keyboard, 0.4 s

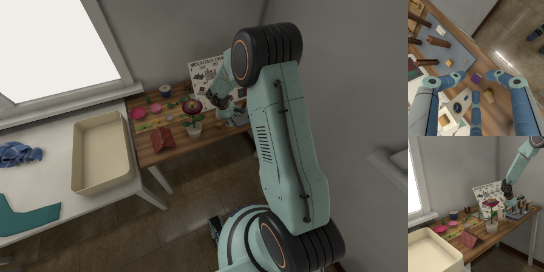R 150 664 541, 39 91 17, -75 42 -52, 43, tips 0 -30 146, 25 15 147, -25 15 147. Base. Camera 763, 0 84 54, 100 0 0

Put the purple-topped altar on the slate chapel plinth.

> a21 f17 w14 i1 e2 j2
